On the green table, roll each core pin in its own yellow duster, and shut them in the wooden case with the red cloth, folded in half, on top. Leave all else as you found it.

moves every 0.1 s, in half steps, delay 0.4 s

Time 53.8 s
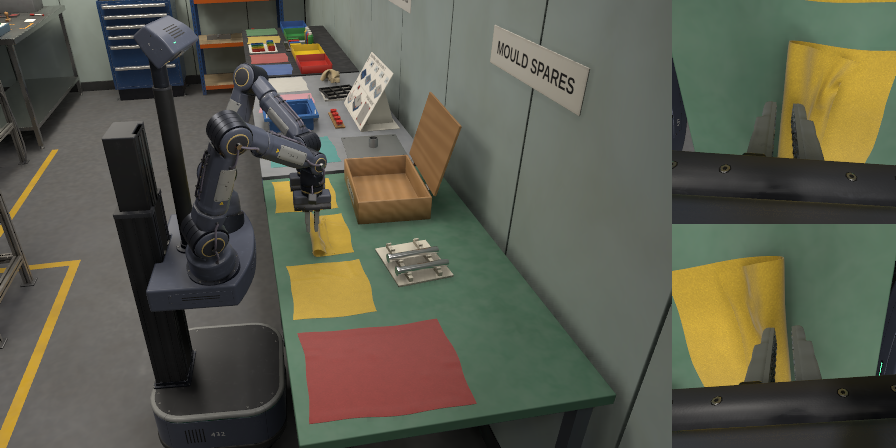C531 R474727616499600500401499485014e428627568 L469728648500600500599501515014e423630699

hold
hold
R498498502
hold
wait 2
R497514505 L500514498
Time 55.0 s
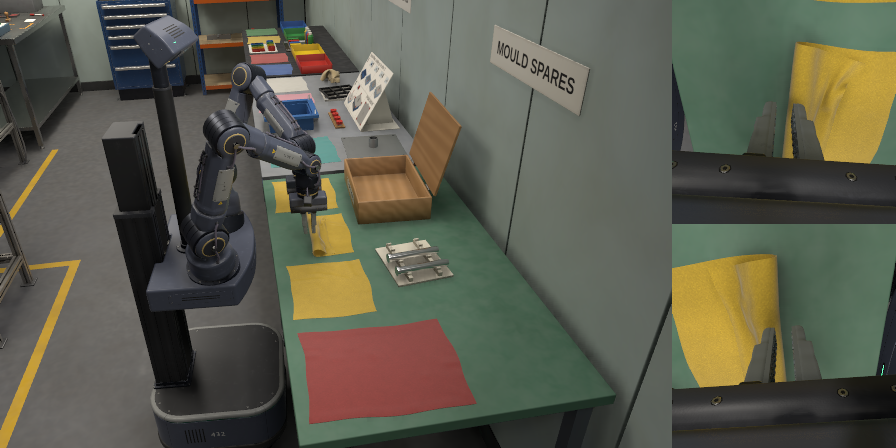C531 R473729617500600500401500485014e429627568 L469730648500600500599500515014e424630698

R498508500
hold
L498504500
hold
R500506500
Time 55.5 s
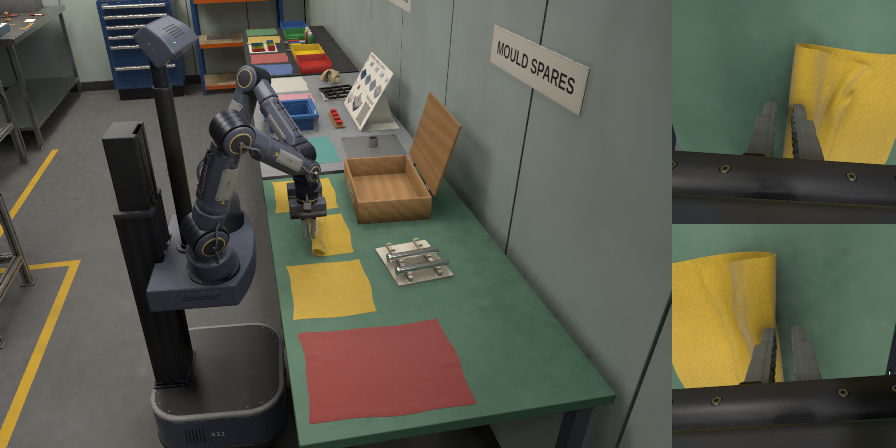C531 R473734617500600500401500485014e432628571 L469735648501600500599499515014e428631697

R506506499 L504504501
R512506500 L512504502
R521506503 L521504505
R527508504 L527504506
R529508504 L531504506
R531508504 L533504505
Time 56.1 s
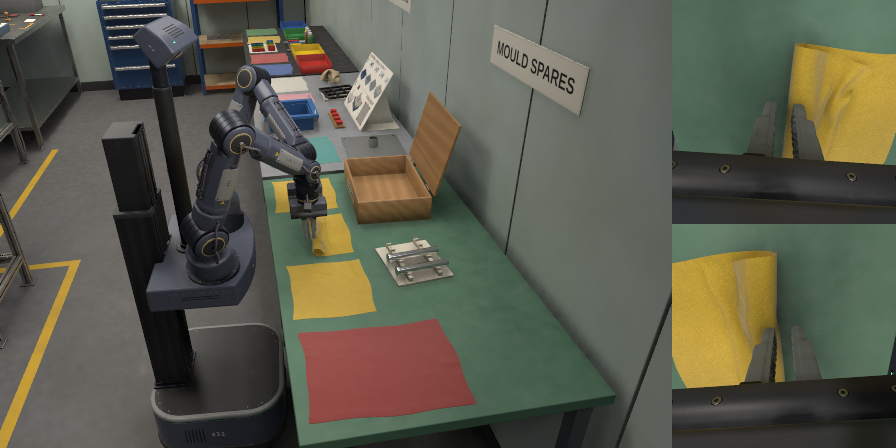C531 R474734618501600500401501485014e432628571 L470735648501600500599499515014e428632697

R531508502 L531502506
R529508502 L531500506
R529508502 L531500504
R529504502 L531500504
R529504502 L529500504
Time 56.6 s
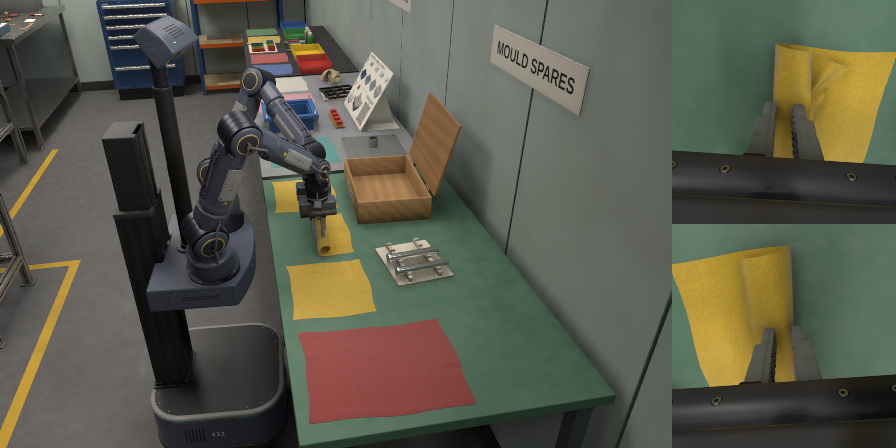C531 R483734619501600500401501485014e437630574 L478735649500600500599500515014e432634697

R523504503 L523500505
R518504501 L517500504
R514504502 L512500502
hold
L502500502
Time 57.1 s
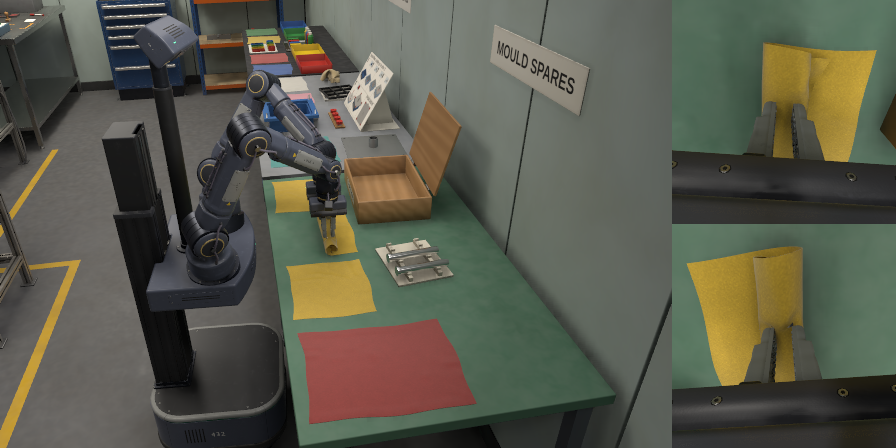C531 R489734620500600500401500485014e442632576 L485735650500600500599500515014e436636696

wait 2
R498504498500500500504 L498502500500498500504
R496506499 L496504499
hold
R496508499 L496504499
R490506497 L490502499
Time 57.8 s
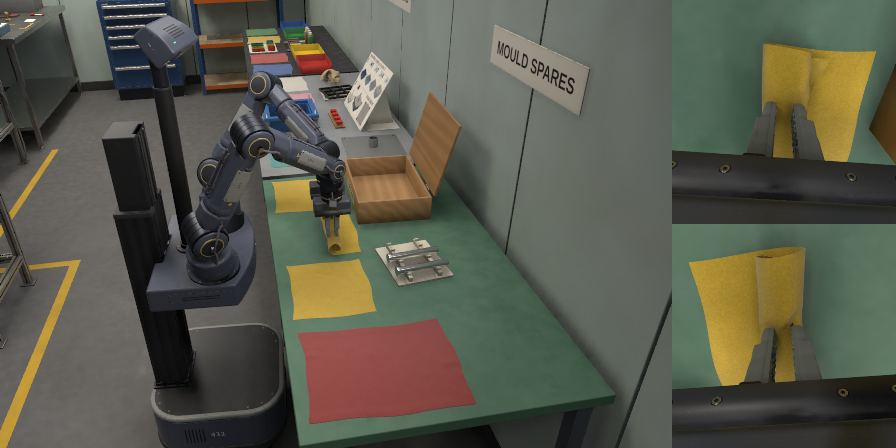C531 R491734620500600500401500485014e443632576 L487735650500600500599500515014e437637696

R481504497 L482502499
R471506494 L471502496
R463506493 L463502495
R456506492 L459502494
R456506492 L459502494
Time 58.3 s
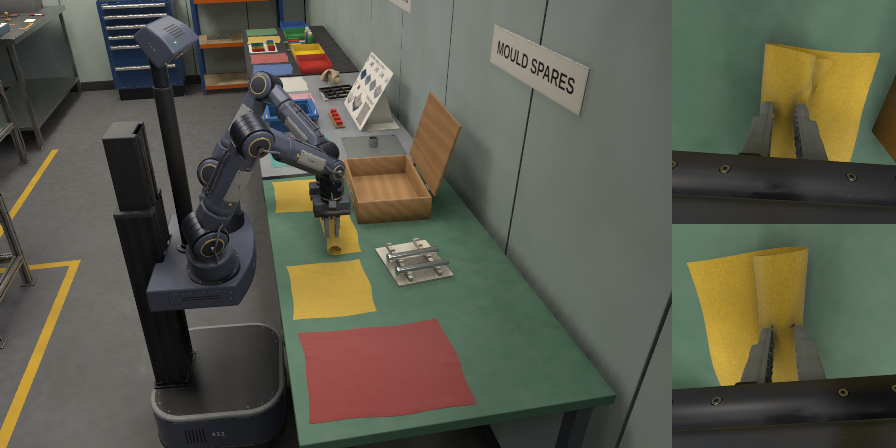C531 R490734620500600500401500485019e442632576 L486736650500600500599500516018e436636696

R458506492 L459500494
R458506492 L459502494
R461504494 L463502495
R465506495 L467502495
R473506496 L475502496
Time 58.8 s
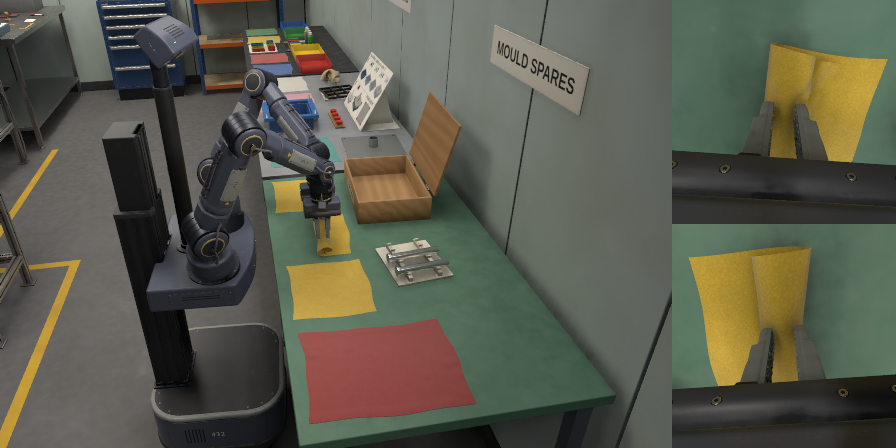C531 R483734619501600500401501485019e438630574 L479736649501600500599499516018e433634696

R479504497 L481502497
R486504498
L494502499
hold
hold
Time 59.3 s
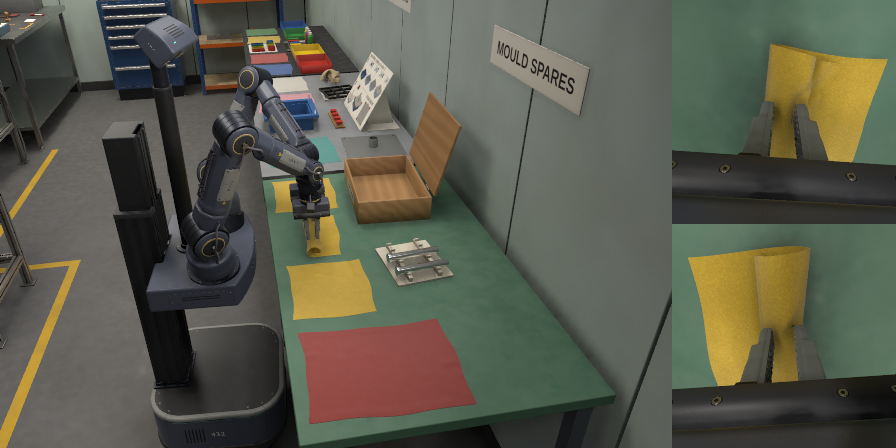C531 R475734618501600500401501485019e433628571 L471736648501600500599499516018e429632697

hold
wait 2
R496490499 L496486501
R494478499 L496470501
R490476503 L492470501
R485482508500500500493 L488482504500500500493
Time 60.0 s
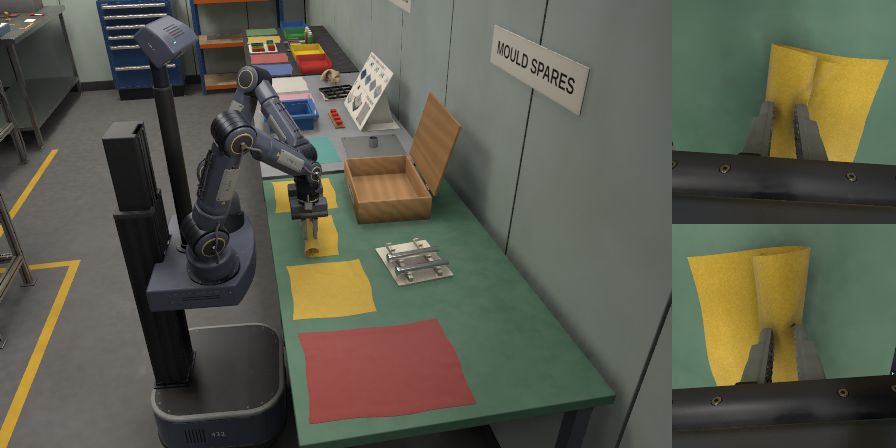C531 R474734617501600500401501485019e433628571 L470736648500600500599500516018e428632697

R487492508 L489494506
R489498506 L491498505
R491502505 L492502503500502500496
R491506505500500500496 L492506503
R492514503 L494514501
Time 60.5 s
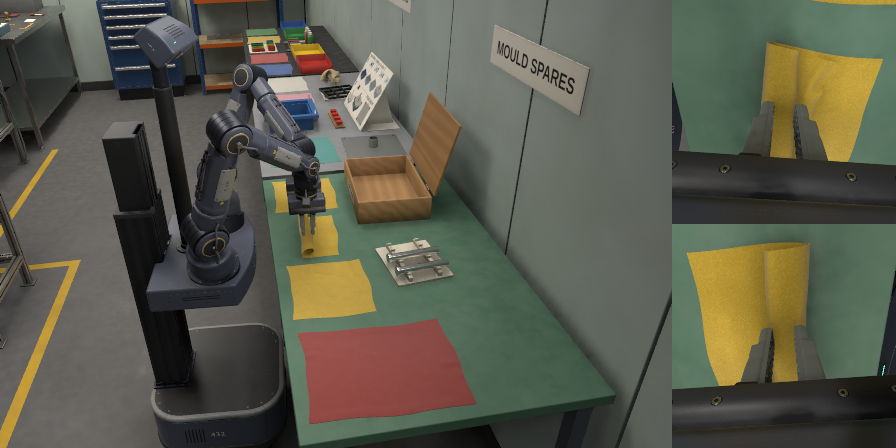C531 R472730618500600500401500485018e430627570 L468731648500600500599500516011e424630698

R496518501e506500513 L496518501
R498516500 L498516500
R500510500 L500510500
R506504499 L506504501
R514500500 L512500502
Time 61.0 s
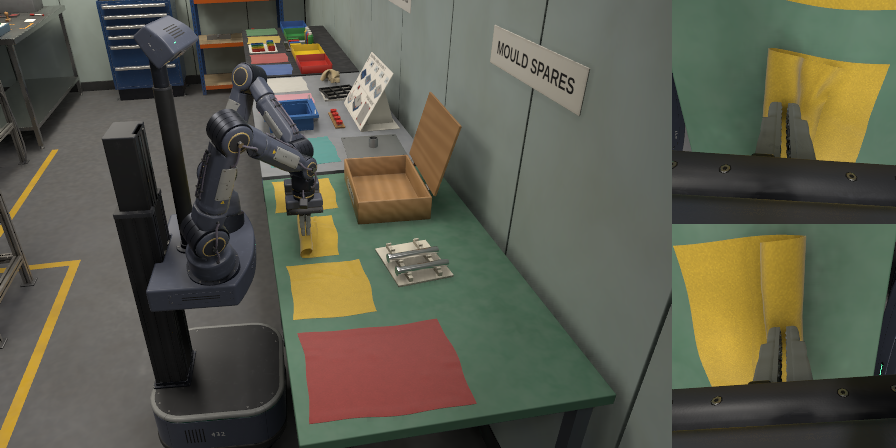C531 R470733619500600500401500485004e431627571 L467733649500600500599500515005e425630698

R523502503 L523500505
R529502506 L531500506
R533500505 L533500505
R533500505 L533500505
R531502504 L529500504
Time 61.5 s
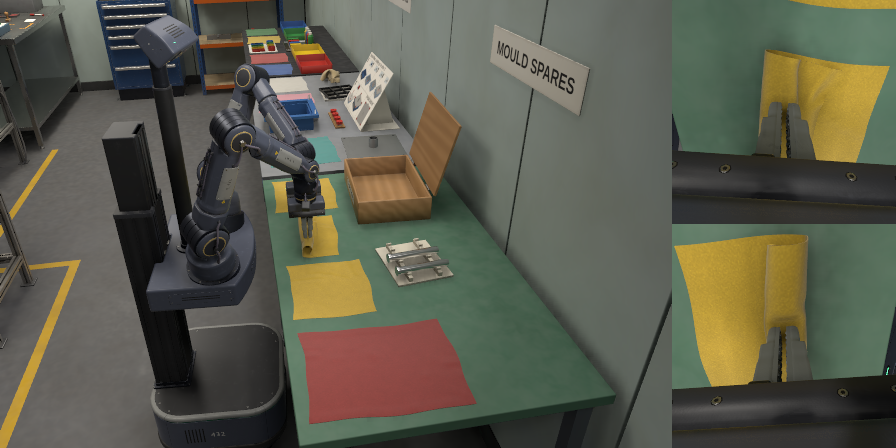C531 R473734620500600500401500485004e433628573 L469735650500600500599500515005e427631698

R525502504 L525500502
R519500503 L518498501
R512498502 L512498502
R506498501 L506498501
hold
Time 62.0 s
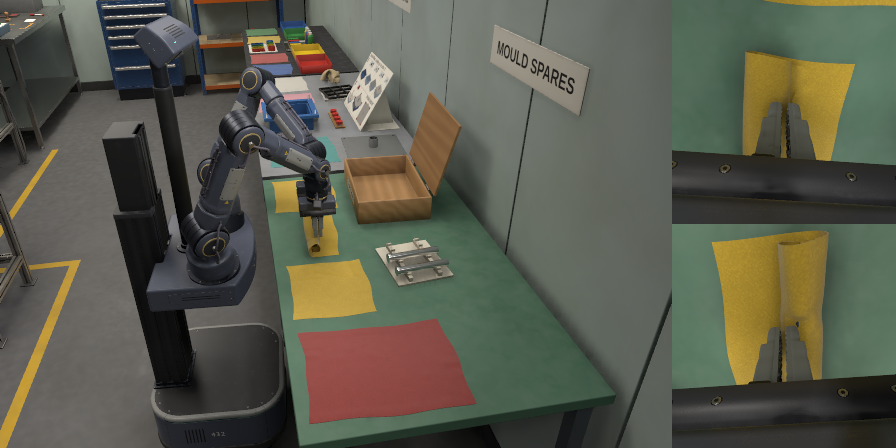C531 R481734621500600500401499485004e438630575 L477735651500600500599500515005e431633697

hold
hold
R498488500 L498488500
R494478501 L494478499
R477478497 L477478495
R459486494 L459486494
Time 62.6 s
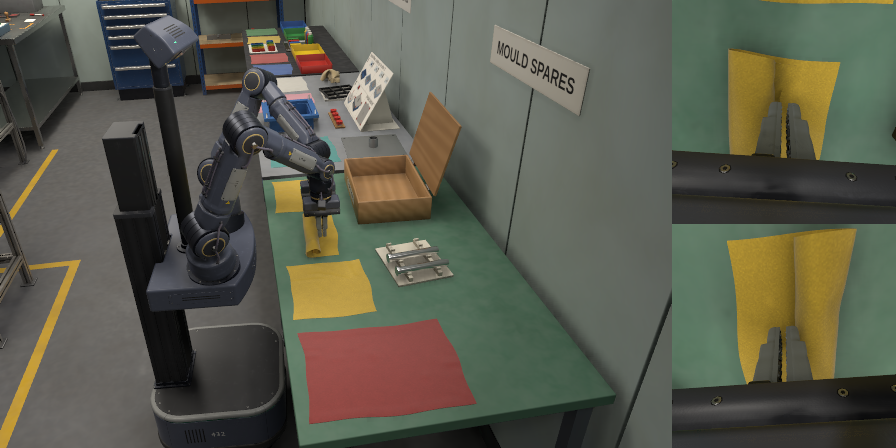C531 R483734621500600500401500485004e439630576 L480735651500600500599500515005e432634697

R446496492 L448496491
R448504491 L450504493
R467516495 L467516495
R488522498 L488522498
R498520500 L498520500
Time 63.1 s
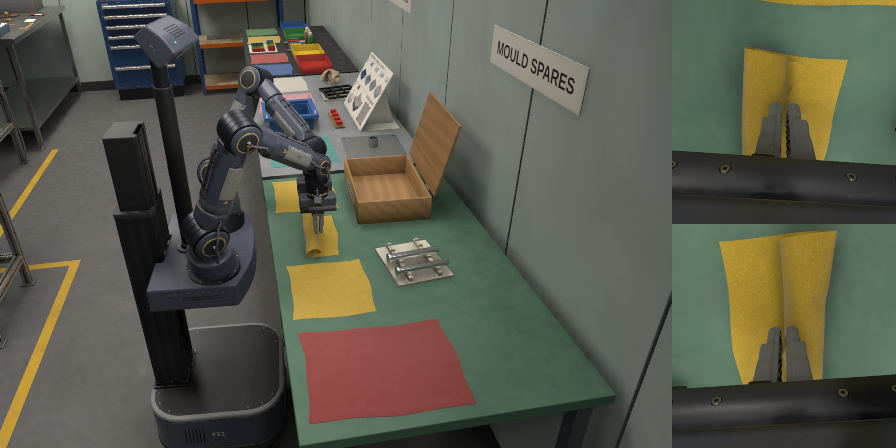C531 R478731621500600500401500485004e433628573 L474731650500600500599500515005e427631698

R498512500 L498512500
hold
L498506500
hold
hold
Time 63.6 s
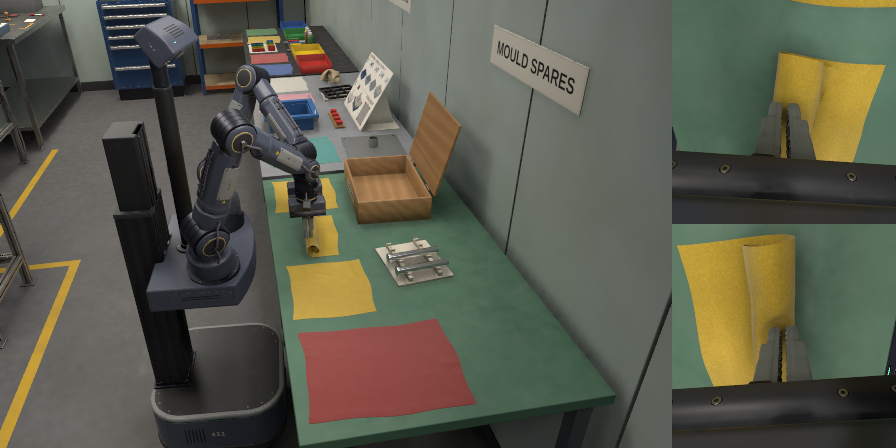C531 R472734620500600500401500485004e432627572 L469735649500600500599500515005e427631698

hold
R506508499 L504506501
R512508500 L512506502
R518508501 L519506503
R521508503 L521506505
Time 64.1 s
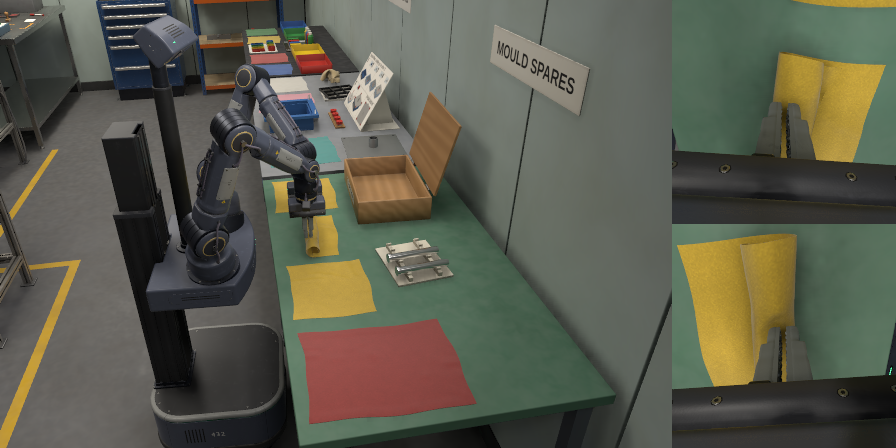C531 R472734620501600500401501485004e432628573 L469735649501600500599500515005e427631698

R518508501 L519506503
R512508500 L512506502
L507506503
R500508500
hold
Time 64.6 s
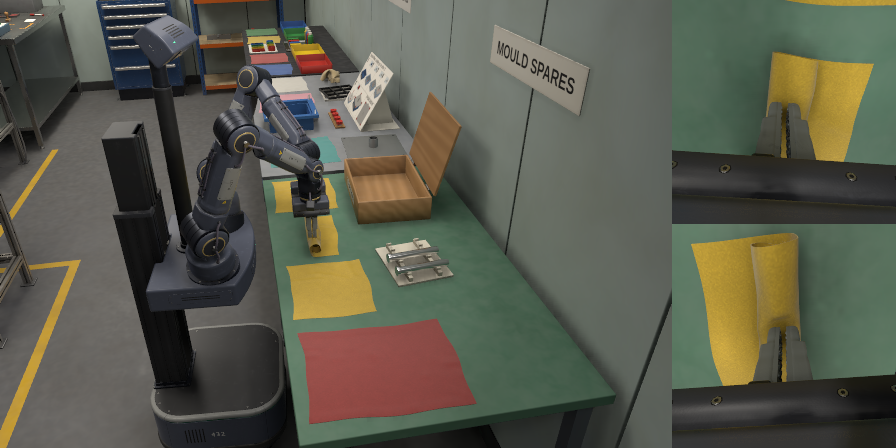C531 R476734620500600500401500485004e435629574 L473735650500600499599500515005e429632698

hold
hold
hold
hold
hold
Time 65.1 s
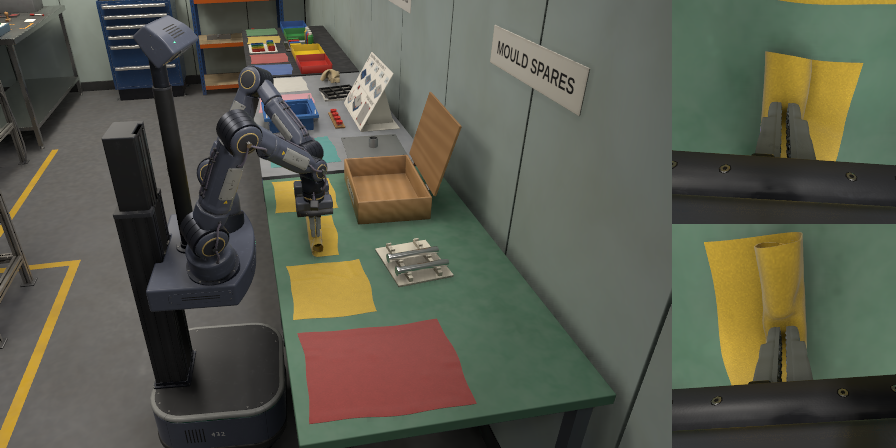C531 R478734621500600500401500485004e436629574 L474735650500600499599500515005e430632698

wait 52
R502508500 L504506501
R510508501 L512506502
R516508502 L517506504
R516506502 L519508503
R514508500 L517508504
R510508501 L512506502
L507506503
L502508502
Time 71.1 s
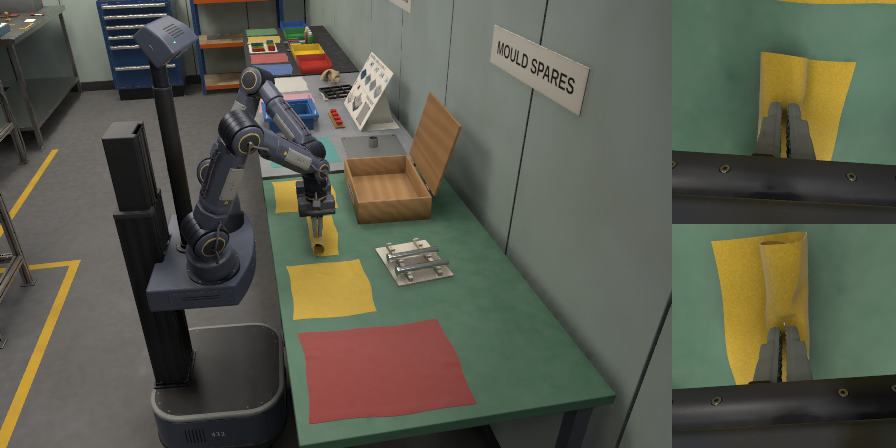C531 R481734621500600500401500485004e437630575 L477735650500600499599500515005e431633697

hold
hold
hold
hold
hold
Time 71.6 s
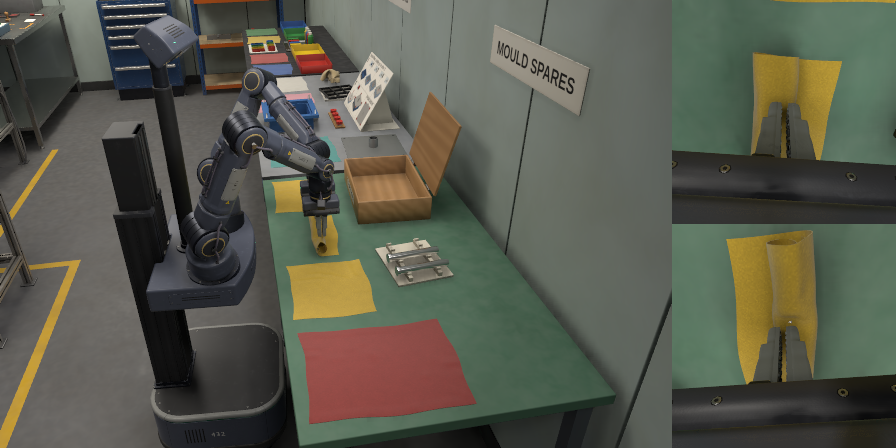C531 R483734621500600500401500485004e439630576 L479735651500600499599500515005e432634697

hold
hold
hold
hold
hold
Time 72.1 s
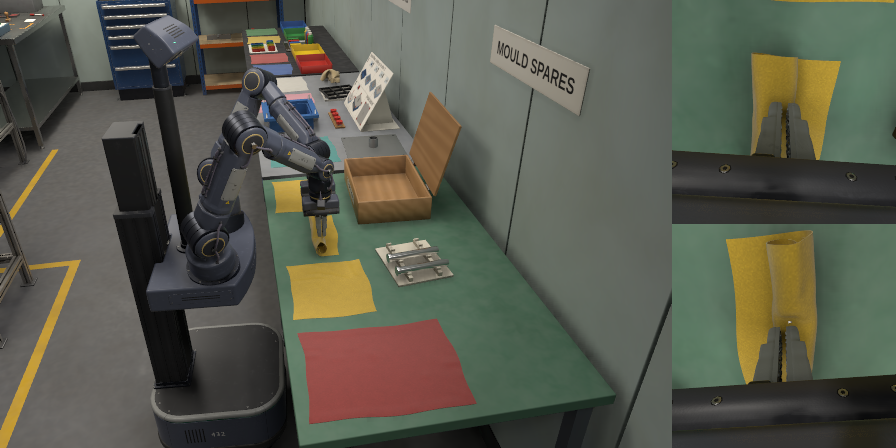C531 R483734621500600500401500485004e438630576 L480735651500600499599500515004e432634697

hold
hold
hold
hold
R498500498 L496496499
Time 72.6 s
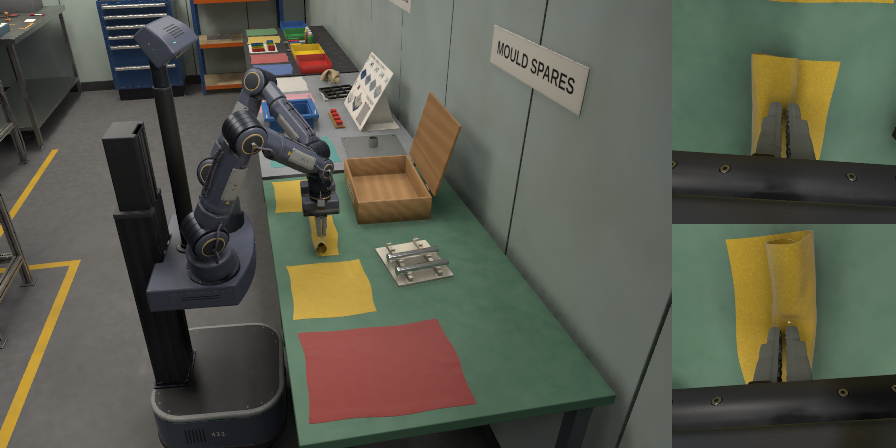C531 R483734621500600500401500485004e438630576 L480735651500600500599500515004e432634697

R498492498 L496488499
R496482499 L494480499
R494476499 L492476499
R494484501 L494484499
hold
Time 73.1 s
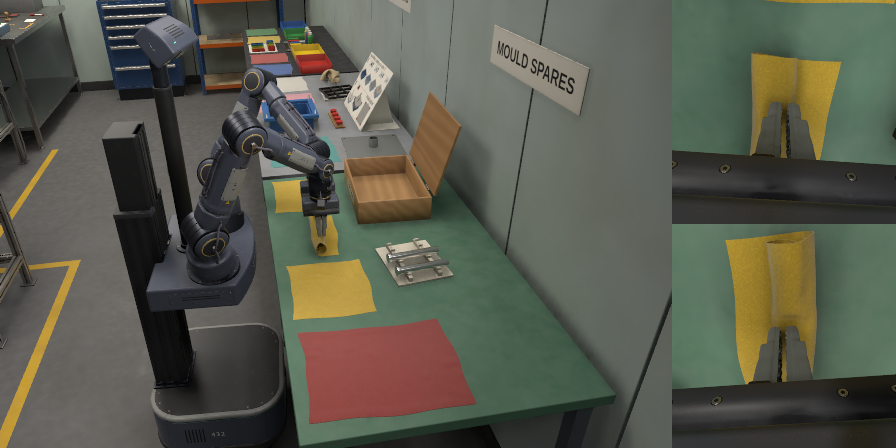C531 R483734621500600500401500485004e438630575 L479734651500600500599500515005e432634697

R498498500
hold
hold
hold
R490502499 L490502499
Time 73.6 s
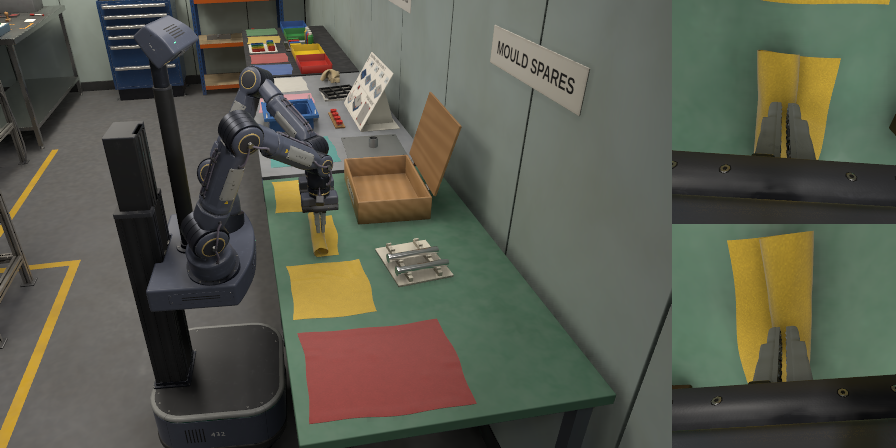C531 R482731621500600500401500485004e436629574 L478731651500600500599500515005e430633698

R479504497 L480504499
R475506498 L473506496
R477508497 L475508496
R486514498 L486512498
R492518499 L494516499
R498516500 L498516500
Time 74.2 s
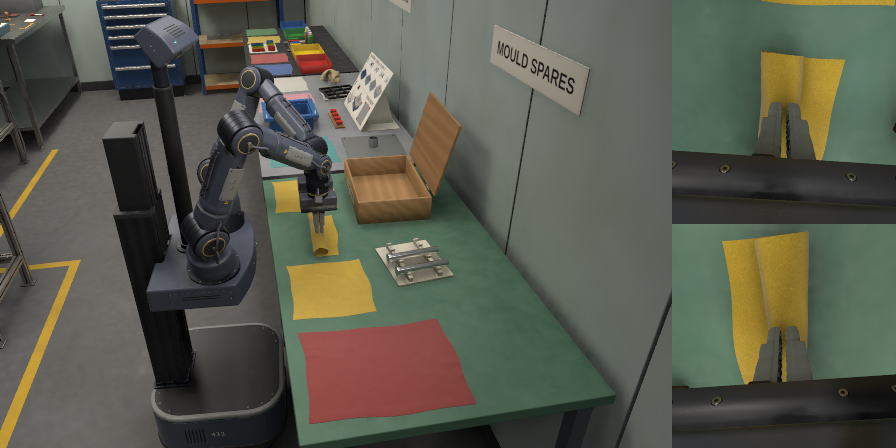C531 R479731621500600500401500485004e435629573 L476732651500600500599500515005e429632698

R500510500 L500510500
R506504499 L504508501
R514504500 L512508502
R523506503 L521508503
R525506502 L525508504
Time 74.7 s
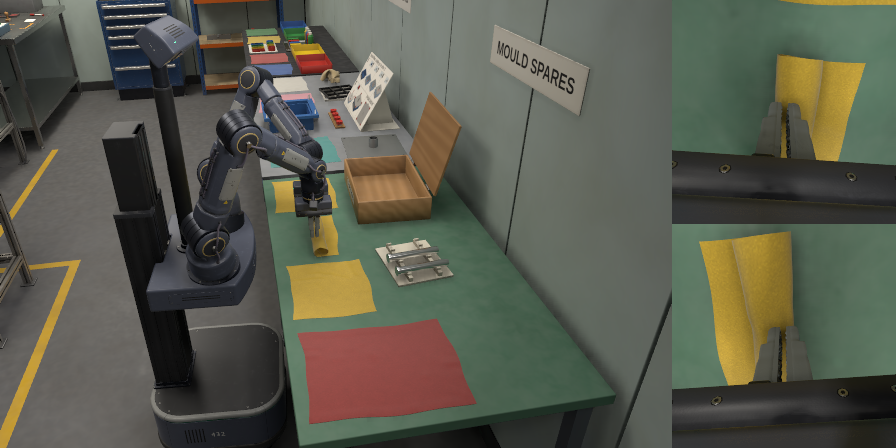C531 R477734621500600500401500485004e436629574 L474735650500600500599500515005e429632698

R527506502 L525508504
R527506502 L525508504
R527508502 L527508504
R522506501 L525508504
R518506499 L521506503
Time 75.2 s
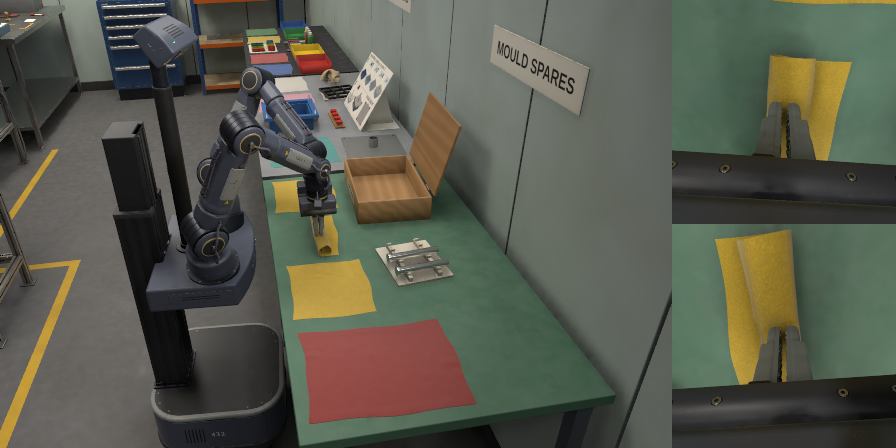C531 R481734621500600500401500485004e438630575 L478735651500600500599500515005e431633697

R514506498 L516506502
R506506497
R500504498
R498494498 L498492500
R498482498 L496480501
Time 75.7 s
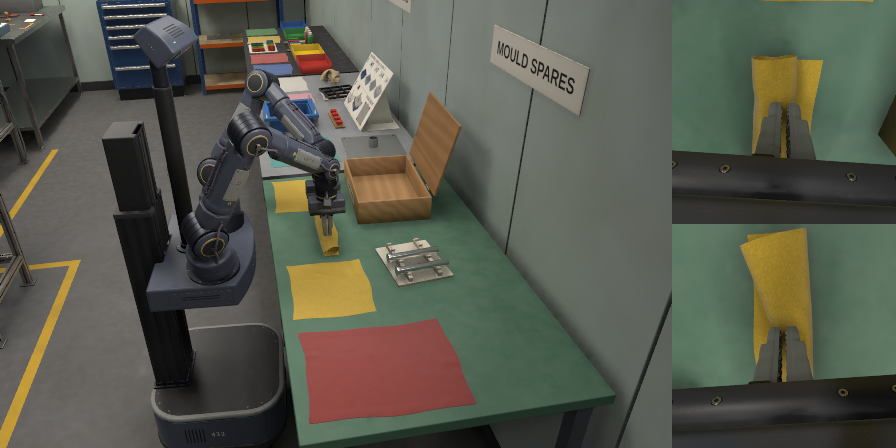C531 R488734623500600500401500485004e442632577 L485735652500600499599500515005e435636697

R488476498 L488474498
R475480498 L475480498
R469496496 L469494496
R473508496 L471508496
R481518497 L481518497
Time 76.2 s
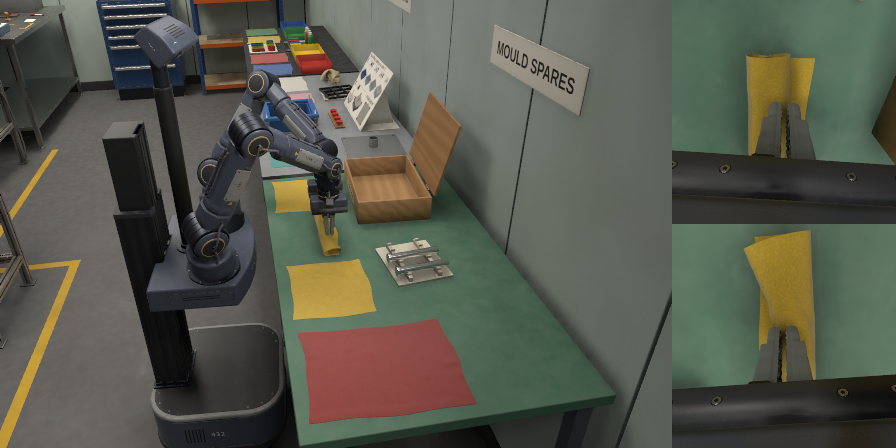C531 R489733622500600500401500485004e441632577 L485733652500600500599500515005e435635697

R492520499 L492520499
R498516500 L500516500
R500510500 L500510500
R504504499 L504506501
R512502500 L510506503
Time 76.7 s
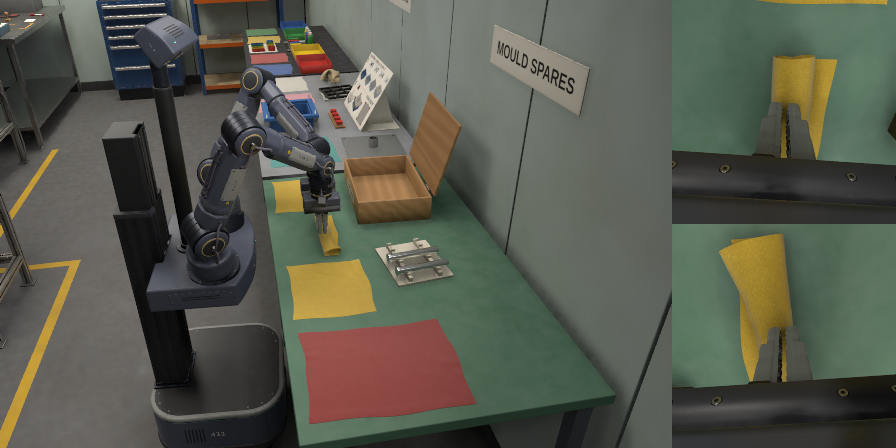C531 R483733621500600500401500485004e438630575 L479734651500600500599500515005e432634697

R523502503 L521506503
R527502504 L525506504
R527504504 L527506504
R529506502 L527506504
R529508502 L527506504
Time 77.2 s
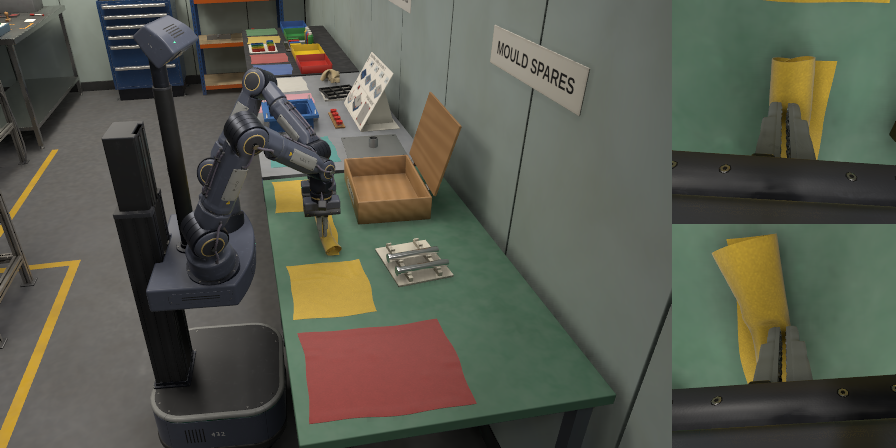C531 R485735622500600500401500485004e440631576 L481735651500600500599500515005e434635697

R524508501 L525508504
R520508499 L521508503
R514508498 L516508502
R506508497 L508506501
hold
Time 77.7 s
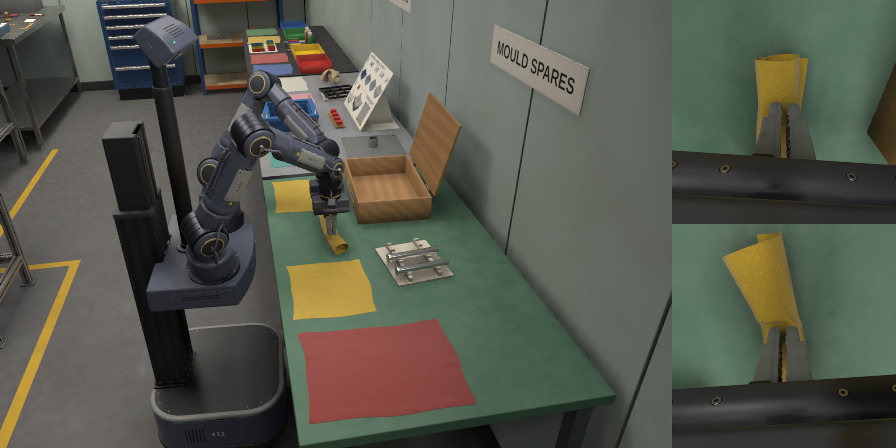C531 R491734623500600500401500485004e444633578 L488735652500600499599500515005e437636697

hold
R497496496 L498492500
R497484496 L496478499
R490478497 L485474496
R477480497 L475480496
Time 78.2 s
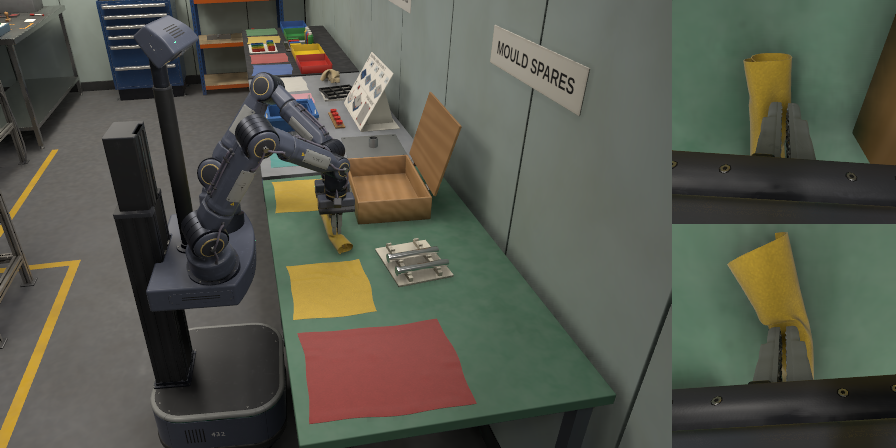C531 R495734624500600500401500485004e446634579 L491735653500600500599500515004e439638696

R471494498 L469494494
R475506498 L471508494
R486516498 L481518497
R494520499 L492520499
R498516500 L498516500
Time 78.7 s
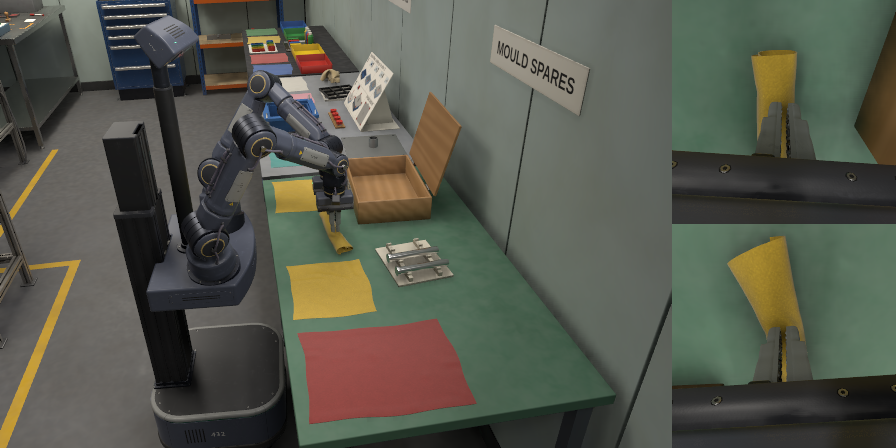C531 R492731623500600500401500485004e442632577 L488731652500600500599500515005e435635697

R498510498e501500510 L500510500
R504504499 L504508501
R512502502 L510508503
R519500503 L519508503
R525500504 L523508505
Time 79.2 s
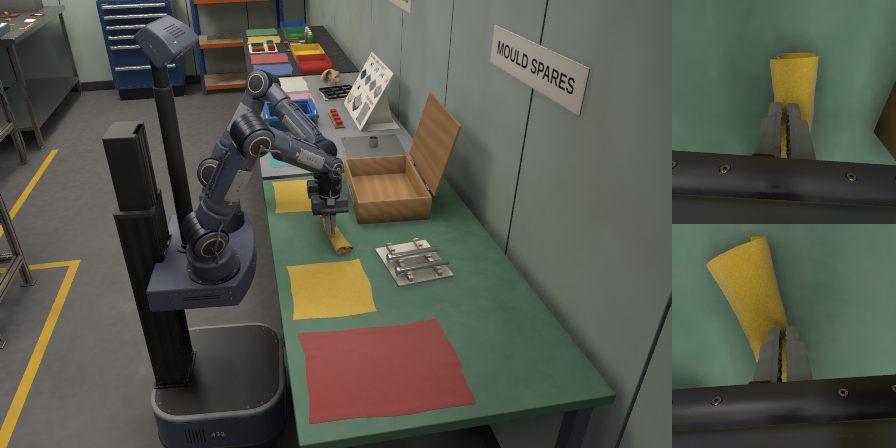C531 R490734623500600500401500485004e443632578 L485734651500600500599500515005e435635697

R525500504 L525508504
R527502502 L525508504
R524504501 L525508502
R522504501 L523508503
R518504501 L518508501
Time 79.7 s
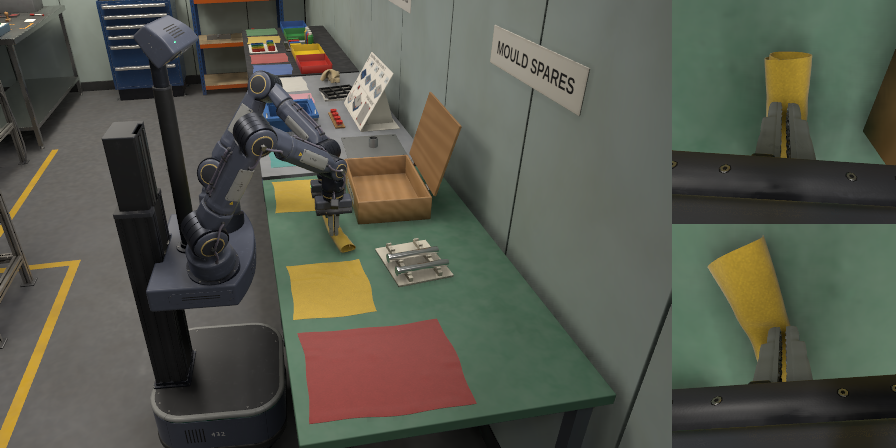C531 R494734624500600500401500485004e445634580 L489734652501600500599500515005e438637696

R514506500 L512506502
L506506501
R502504498 L500504500
R499494496 L498494498
R497482496 L498480498
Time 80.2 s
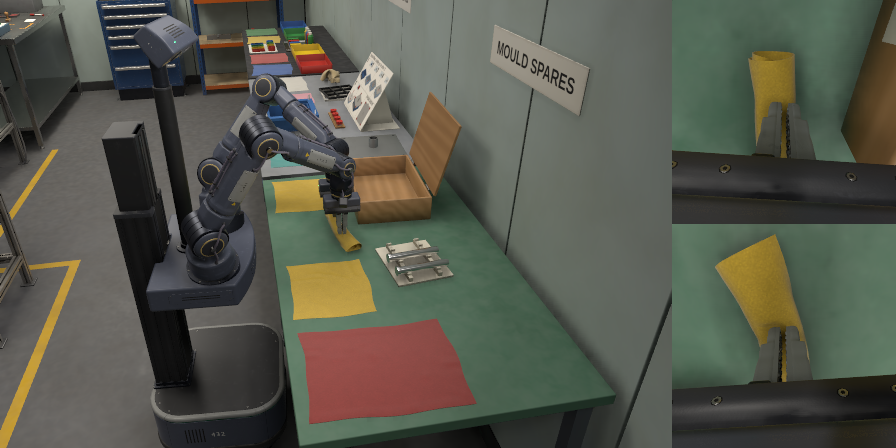C531 R499734625500600500401500485004e448635581 L495735653500600500599500515004e441639696

R498466498 L498466498
R496460501 L498460500
R498470500 L498472500
hold
hold
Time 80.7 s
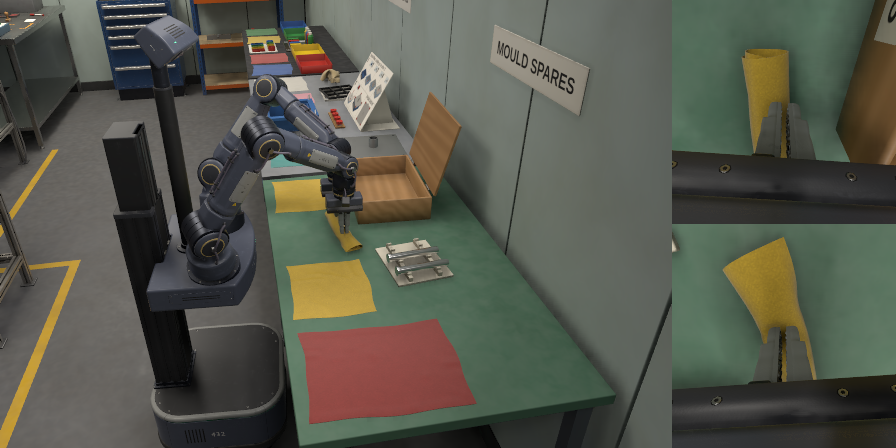C531 R501732624500600500401500485004e447635580 L496733653500600500599500515005e440638696

hold
R508492487500508500506 L498496500500498500508
R518484471500516500516 L498492500500498500520
R530476455500524500500 L499490496500498500500
R536472444500530500525 L497490492500496500529
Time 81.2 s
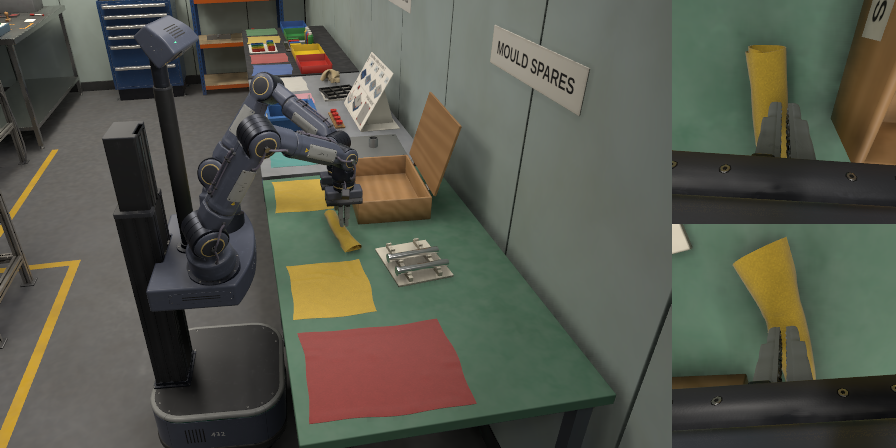C531 R501727624500600500401500485004e446634580 L496728653500600500599500515005e439638696

R542470439500534498500 L497492490
R544470439500536498514 L496494488500496500511
R541476450500536500500 L498496486
R539482460500534500500 L498498486500498500504
R536492470500534500500 L498500486500498500500
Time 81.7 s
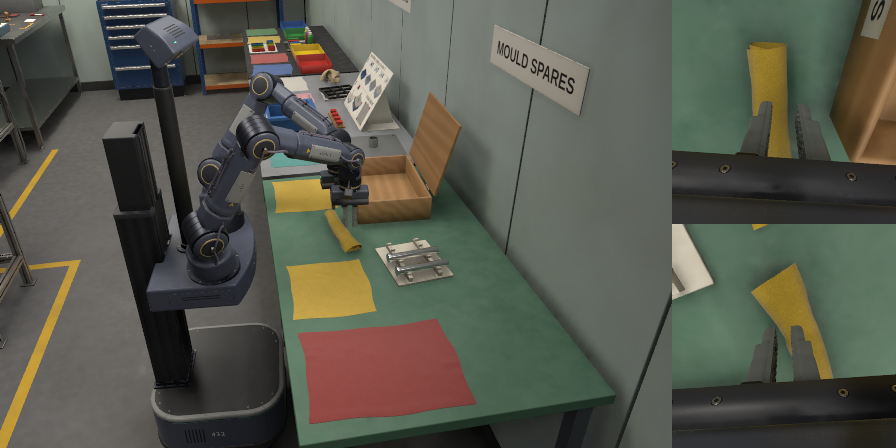C531 R507722615500600500400500503027e446634576 L496726652500600500598500517034e438637696

R535496477500534500500 L498500486500498500503
R536500483500534500500 L500500486500498500500
R536500481500534500503 L498498488500498498503
R534502483500534500500 L498498488500498498500
R536502483500536498504 L496498486500498500503
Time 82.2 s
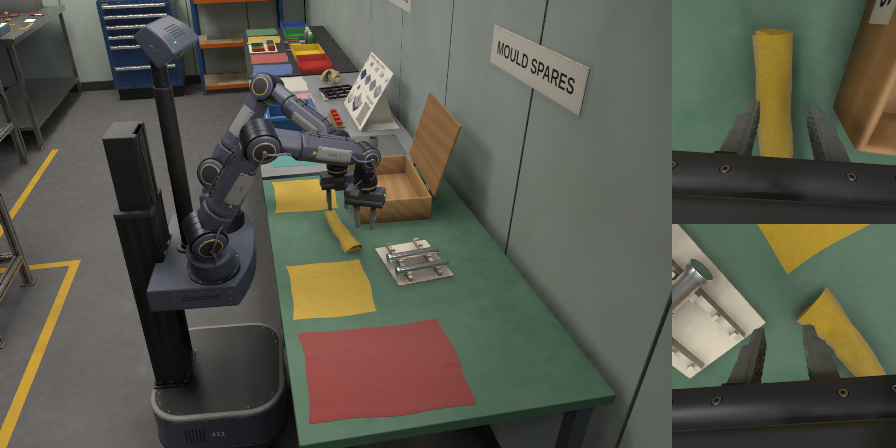C531 R518718604500600500406500534034e449636575 L496726649500600500598500519047e439637694

R536500483500534498500 L498500486500496500500
R536500481500534500505 L498500486500496500503
R534500481500534500500 L498500486
R534502483500534500500 L498500486500498500504
R536502483500534500500 L498502486
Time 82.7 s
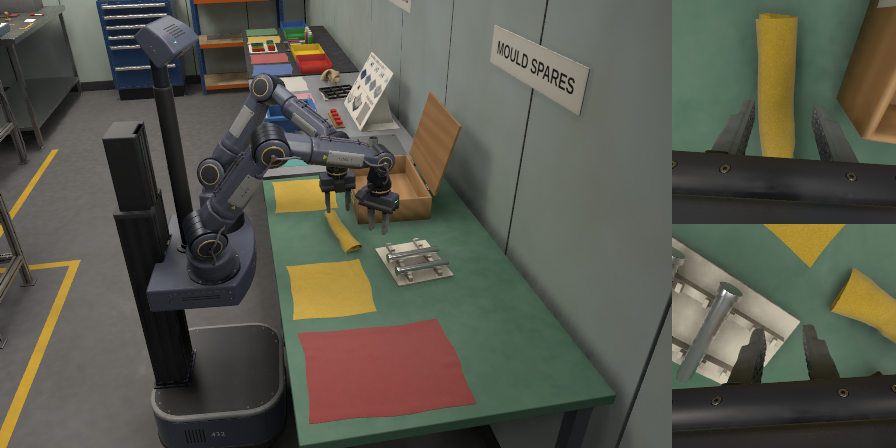C531 R528718599500600500421500561036e455641578 L496726645500600500598500521053e440638692

R534500483500534498500 L498502486500498500503
R534500483498534498500 L498500484500498500500
R534500483500534500503 L498500486
R532500485500530500500 L498500488500498500500
R526500486500528500500 L499500490500498500503
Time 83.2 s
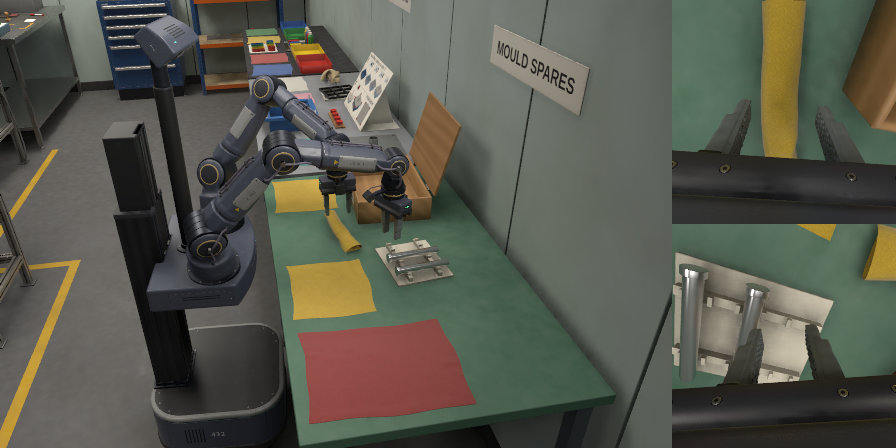C531 R537719594500600500443499582039e462647580 L496726642500600500597500523063e441638689

R521500489500522500500 L497500490
R513500492500514500500 L497500494
R506498497500506498500
hold
L498498500
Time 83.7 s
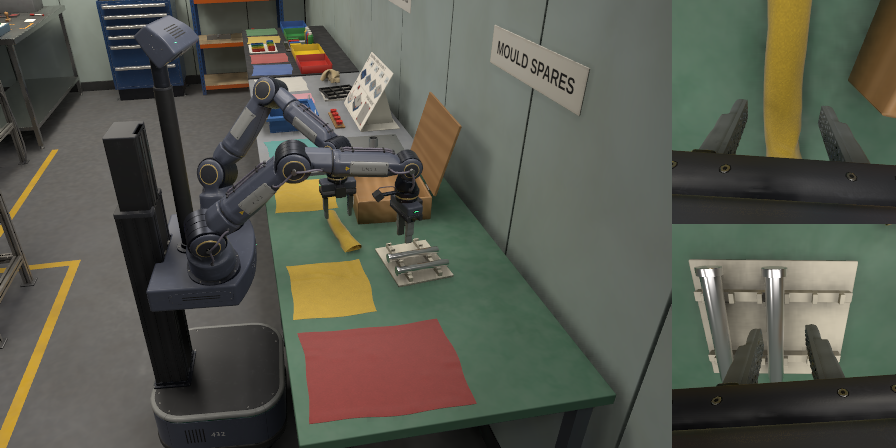C531 R546719590500600500467500595042e468654581 L496727638500600500597500525066e442639687

hold
R498500500
hold
hold
hold
R502510502 L498510500
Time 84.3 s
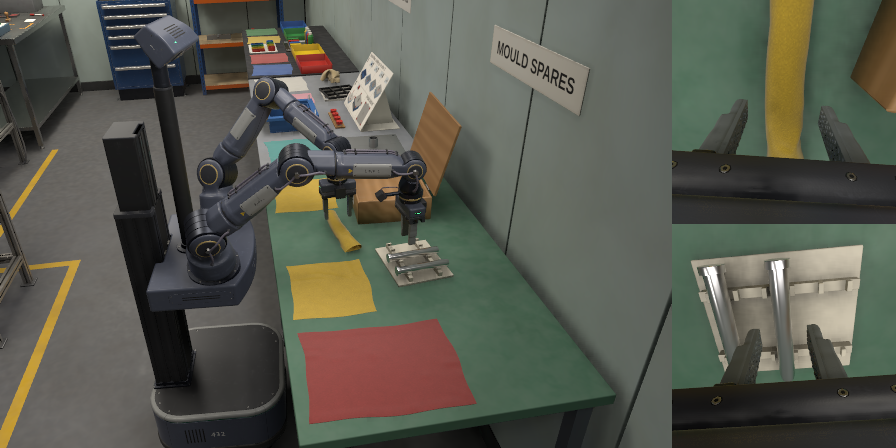C531 R547719590500600500471500596042e469655582 L496727638500600500597500525066e442639687

R507522503 L498522500500498500497
R511538504 L500534500
R511546504 L500540500
R507548503 L498542500
R504542501 L498536500
R500532500 L498526500
R498522500 L498518500
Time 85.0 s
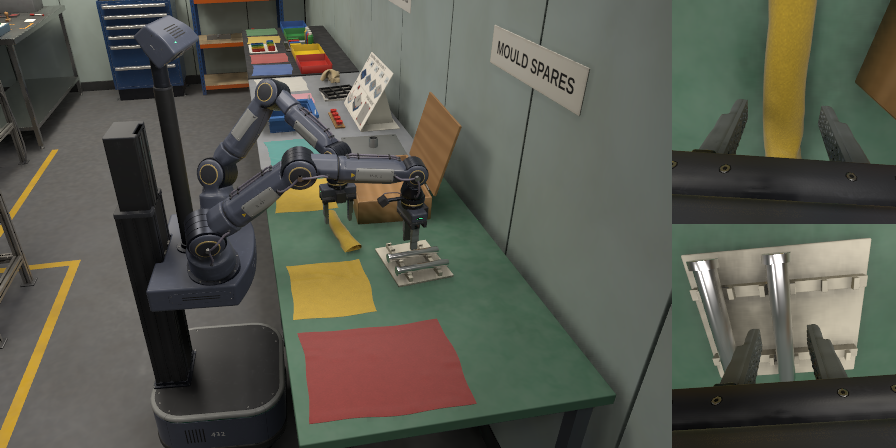C531 R549727590500600500471500596042e471658582 L496733637500600500597500526066e445640686

R498510500 L498508500
hold
L498498500500502500497
R498498500500500500460 L498498500500502500460
R498498500500500500460 L498498500500500498460
